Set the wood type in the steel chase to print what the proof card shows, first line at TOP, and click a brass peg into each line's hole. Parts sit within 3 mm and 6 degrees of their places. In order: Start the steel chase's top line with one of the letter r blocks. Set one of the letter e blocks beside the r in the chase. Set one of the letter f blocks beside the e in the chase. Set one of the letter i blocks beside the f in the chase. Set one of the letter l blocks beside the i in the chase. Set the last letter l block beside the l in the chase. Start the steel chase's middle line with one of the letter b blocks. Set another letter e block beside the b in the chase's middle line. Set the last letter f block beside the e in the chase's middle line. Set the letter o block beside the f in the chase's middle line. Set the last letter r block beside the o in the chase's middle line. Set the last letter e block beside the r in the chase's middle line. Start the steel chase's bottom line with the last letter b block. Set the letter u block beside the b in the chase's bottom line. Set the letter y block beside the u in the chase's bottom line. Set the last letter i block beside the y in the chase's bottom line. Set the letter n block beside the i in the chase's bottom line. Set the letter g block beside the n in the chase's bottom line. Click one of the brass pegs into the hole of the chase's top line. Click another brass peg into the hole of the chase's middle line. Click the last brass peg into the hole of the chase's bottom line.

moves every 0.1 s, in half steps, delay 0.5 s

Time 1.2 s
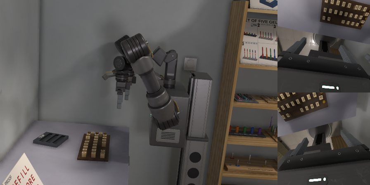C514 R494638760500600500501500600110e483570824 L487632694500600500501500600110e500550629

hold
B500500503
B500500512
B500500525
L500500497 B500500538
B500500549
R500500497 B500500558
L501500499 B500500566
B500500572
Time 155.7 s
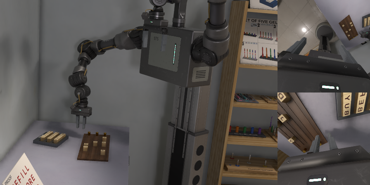C514 R433689758499600500403499524027e430579805 L521552651500600500436500577110e573470611

R500508500
hold
hold
R501516501
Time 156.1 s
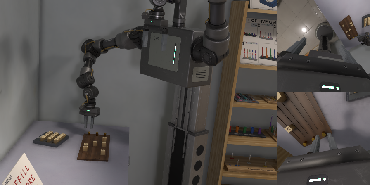C514 R441693765500600500403499524027e433580810 L521552652500600500436500577110e573470611

R503528503
R501530501
R500520500
R500512500
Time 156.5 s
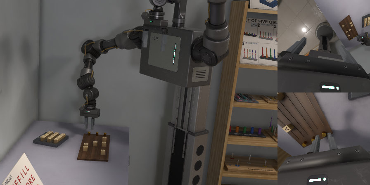C514 R441694765500600500403500524027e433580810 L521552651500600500436500577110e573470611

R500506500
R501504499
hold
hold
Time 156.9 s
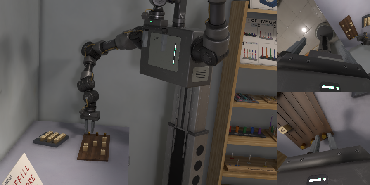C514 R441699766500600500403500524027e434583809 L521552651500600500436500577110e573470611

R500500500500500500473
hold
hold
hold
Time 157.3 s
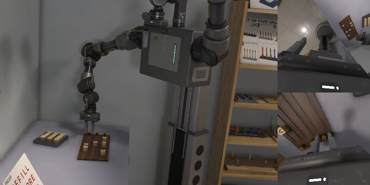C514 R441700766500600500403500524027e434584808 L521552651500600500436500577110e573470611

R500496500
R500484500
R499468499
R494448497
R486436491
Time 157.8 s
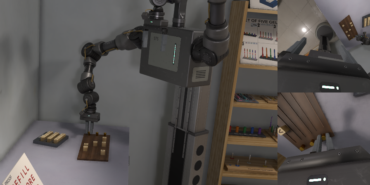C514 R441700766500600500403500524014e434584808 L521552651500600500436500577110e573470611

R457446472
R428466449e473492465
R409484437e467504446
R405494436e468512439
